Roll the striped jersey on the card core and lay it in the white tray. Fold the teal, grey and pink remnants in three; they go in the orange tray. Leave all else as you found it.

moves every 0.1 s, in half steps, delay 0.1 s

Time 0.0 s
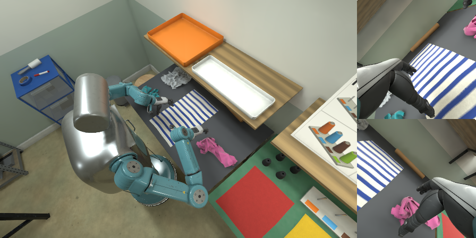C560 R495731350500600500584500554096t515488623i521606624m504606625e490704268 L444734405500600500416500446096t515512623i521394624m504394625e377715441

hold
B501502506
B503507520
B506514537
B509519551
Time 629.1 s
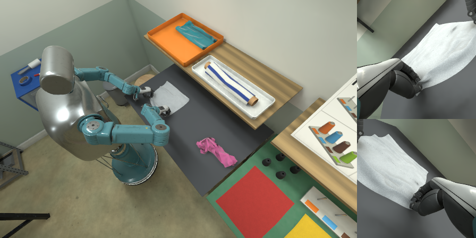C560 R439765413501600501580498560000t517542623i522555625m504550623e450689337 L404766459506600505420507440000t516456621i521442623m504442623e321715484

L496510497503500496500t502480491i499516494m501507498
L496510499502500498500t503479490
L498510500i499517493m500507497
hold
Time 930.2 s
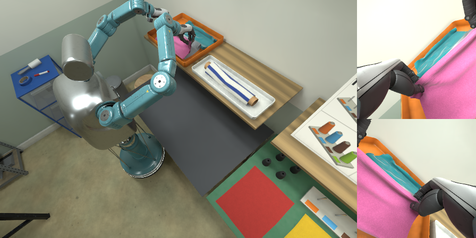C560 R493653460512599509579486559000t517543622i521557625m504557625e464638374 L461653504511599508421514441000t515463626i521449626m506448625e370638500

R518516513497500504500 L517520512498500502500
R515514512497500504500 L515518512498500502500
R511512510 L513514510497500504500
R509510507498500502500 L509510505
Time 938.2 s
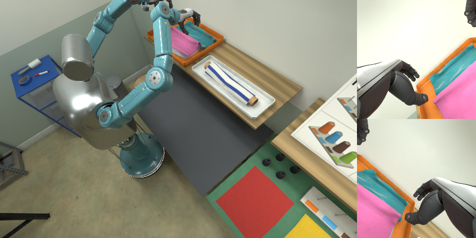C560 R498632461528594521575465556049t515515624i521579626m504579626e461630373 L463632508528594520424534444050t515486625i521421625m504420626e368631498

hold
hold
R493496493t500495500i500505500m500505500 L491496495t500505500i500495500m500495500e490492503
R482492485 L482492487
R471486476 L468486482502500498500
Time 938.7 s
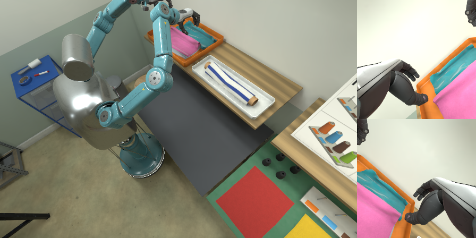C560 R497632460528594521575465556054t515513624i521581626m504581626e461630371 L461631507528594520424534444055t515488625i521418625m504418626e366629499

R464482471500500498500i500502500 L459482474
R458480464 L451480471
R455482460500500498500e501486462 L448482469500500498500
R453484457 L446484469
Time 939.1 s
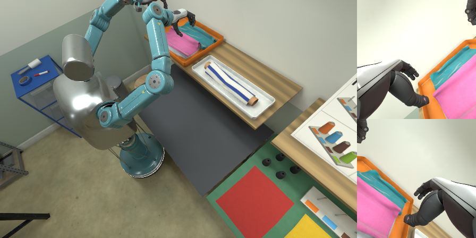C560 R489628453529593521575464556059t515510624i521584626m504584626e462628365 L453628502529593521425536445059t515490625i521416625m504415626e360628502

R454488455502500500500t500498500i500502500m500502500 L444488468502500498500t501502500i500498500m500498500
R454492455502500500500t500495500i500505500m500506500 L444494468t501505500i500495500m500495500
R454496453t500495500 L444496468i500495500e466486510
R456498454500500498500 L443498470500498500500
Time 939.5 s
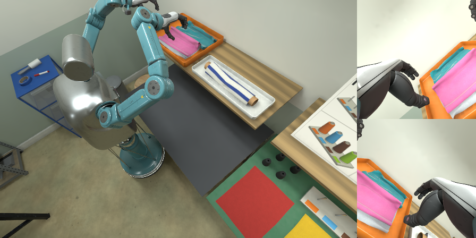C560 R479626443530593523574462555065t515507624i521587626m504587626e463627357 L441626495531593523425538445065t515493625i521413625m504412626e353626505

R456498452 L441500472500498498500t500502500
R456500452 L441500472500500498500
R458500452500500500500e495492463 L443500474
R462500455500500498500 L447500477502500500500
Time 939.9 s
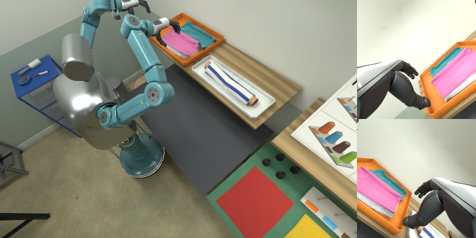C560 R470625433531592523574461555069t515505624i521589626m504590626e463626349 L429625488532592523427540445070t515496625i521411625m504411626e346625507

R465500457 L450500479502500500500
R474500466500500500500 L460500485
R483500476 L473500490500500500500
R492500487 L486500496
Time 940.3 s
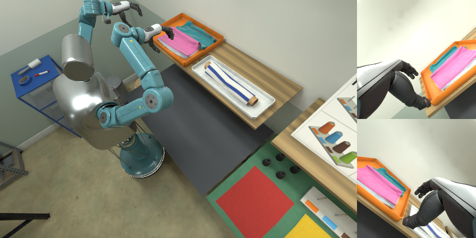C560 R463625425533591524573459555069t515505624i521589626m504590626e462626343 L419625484533591524427541445070t515496625i521411625m504411626e342625508

L496500497
hold
hold
hold
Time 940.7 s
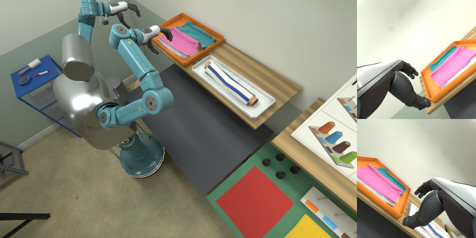C560 R463625424532592524573460555069t515505624i521589626m504590626e462626343 L418625484532591525427541446070t515496625i521411625m504411626e342625508

hold
hold
hold
hold
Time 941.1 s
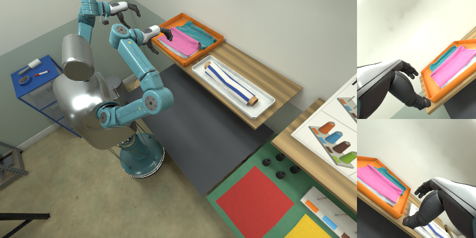C560 R463625424532592524573460555069t515505624i521589626m504590626e462626343 L418625484532591525427541446070t515496625i521411625m504411626e342625508

hold
hold
hold
hold
